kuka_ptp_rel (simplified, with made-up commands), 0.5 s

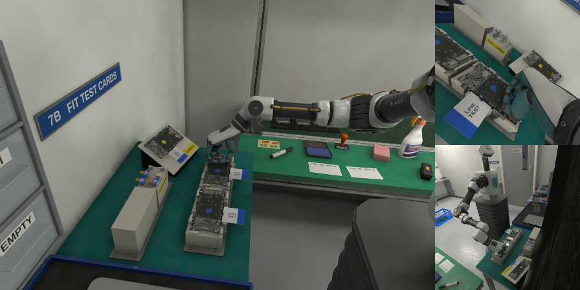R joints -1 57 89 80 -50 -21, 446 -475 49, 5 19 -98, 97 24 10, 0, tips 17 35 107, 19 54 109, 7 44 69, -9 41 61, -21 40 55. Torso joints 418. Base. Camera 342 310 594, 11 -85 -51, -99 -16 4

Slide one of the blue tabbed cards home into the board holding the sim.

PTP_REL {A1 1.72, A2 -0.06, A3 -2.23, A4 4.19, A5 -2.64, A6 -6.28}
GRIP(0.4)
